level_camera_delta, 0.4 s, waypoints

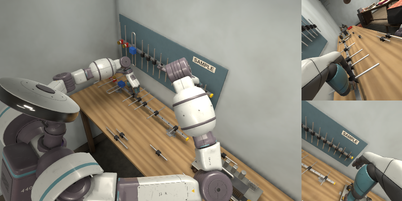R 198 707 784, 0 100 0, 73 0 68, 119, tips 21 -14 152, 30 130 154, 6 130 155. L -83 1112 1252, 5 100 -1, -71 4 71, 7, tips 22 -38 152, 24 -75 154, 9 -56 79. Base. Camera 1211, 3 68 73, 100 -4 0

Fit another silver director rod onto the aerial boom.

R500501501500500500500t500500500 L500500499500500500502t500501500i500499500m500501501 B500500500
